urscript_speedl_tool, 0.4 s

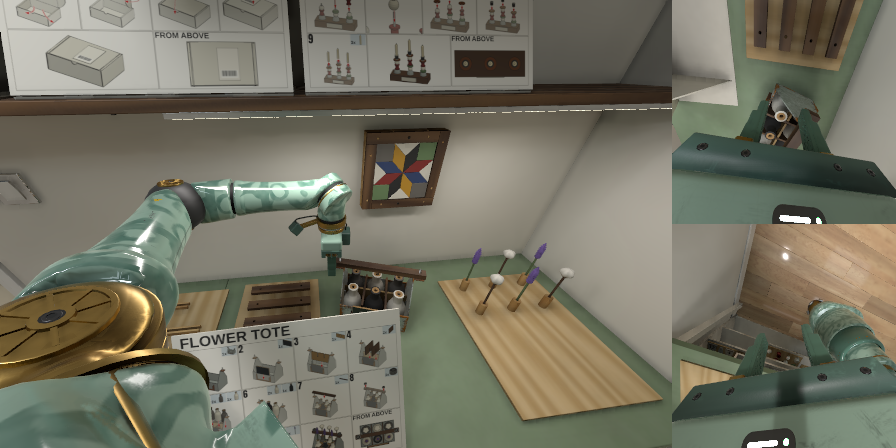R 517 424 -193, 2 100 -1, -73 1 -69, 48. L -11 442 462, 0 100 0, -2 0 100, 43. Base. Head 42 34. Camera 1464, 0 56 83, 100 0 0

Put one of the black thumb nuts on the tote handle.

speedl(in_tool([0.000, 0.000, 0.000, 0.00, 0.00, 0.00]), a=5) # right
rq_move(142) # right
speedl(in_tool([0.239, -0.017, 0.041, 0.00, 0.00, -0.29]), a=5) # left
rq_move(148) # left
set_base([0.000, 0.000, 0.000])
set_head([0.00, 0.00])
